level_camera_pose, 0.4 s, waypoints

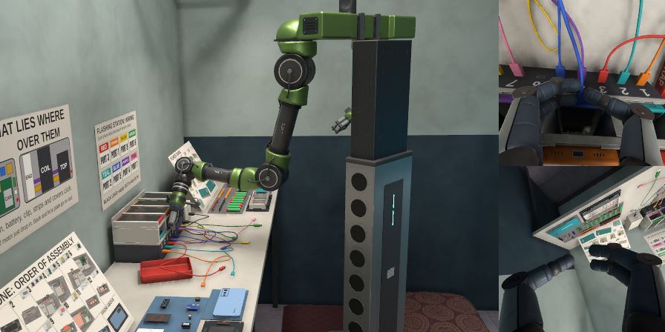R 405 404 2429, -73 68 9, -36 -26 -89, 19, tips 0 -19 130, 12 17 131, -12 18 130. L -304 658 1803, -20 98 2, -12 0 -99, 4, tips 0 10 128, 12 -9 130, -12 -12 131. Base. Camera 735, -1 23 97, 100 3 0
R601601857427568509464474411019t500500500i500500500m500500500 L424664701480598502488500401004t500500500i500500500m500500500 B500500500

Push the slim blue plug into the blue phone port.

R601600857427568509464474411019m500500499 L422664701479598502489500401000t500484489i500513493m500515492
